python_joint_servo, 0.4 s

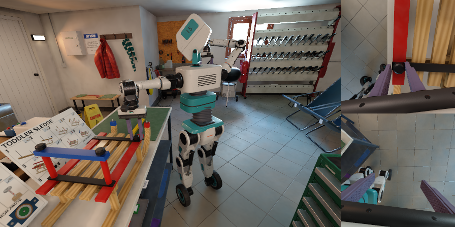R joints -3 131 33 110 -41 97 -143, 321 -300 367, 0 0 -100, 0 -100 0, 128. L joints 112 87 57 87 -91 -101 -20, -244 601 174, 0 0 -100, 43 90 0, 38. Torso joints 388. Base. Camera -947 746 602, 82 -41 -40, -46 -89 -4
right.servo_j([-0.046, 2.288, 0.577, 1.925, -0.721, 1.693, -2.496])
right.gripper.move(0.128)
left.servo_j([1.952, 1.515, 0.992, 1.517, -1.583, -1.770, -0.344])
left.gripper.move(0.038)
torso.move(0.388)
base.move(0.000, 0.000, 0.000)

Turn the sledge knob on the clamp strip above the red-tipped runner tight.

left.servo_j([1.944, 1.517, 0.995, 1.516, -1.582, -1.776, 0.552])
